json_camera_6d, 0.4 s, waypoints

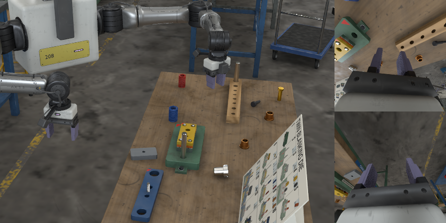R -343 72 1635, -3 87 49, -99 -11 13, 72. L 186 -110 1926, -2 88 48, 80 -27 53, 38. Base. Camera 1003, 3 -87 -49
{"right": {"position": [-0.343, 0.072, 1.635], "rotation": [-0.166, 0.479, -0.862, -0.986, -0.107, 0.130], "gripper": 0.072}, "left": {"position": [0.186, -0.110, 1.926], "rotation": [-0.596, -0.398, 0.698, 0.803, -0.270, 0.532], "gripper": 0.038}, "base": [0.000, 0.000, 0.000]}

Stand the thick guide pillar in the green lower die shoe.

{"right": {"position": [-0.343, 0.072, 1.635], "rotation": [-0.166, 0.478, -0.862, -0.986, -0.108, 0.130], "gripper": 0.072}, "left": {"position": [0.243, -0.176, 2.043], "rotation": [-0.596, -0.399, 0.697, 0.803, -0.273, 0.531], "gripper": 0.038}, "base": [0.000, 0.000, 0.000]}
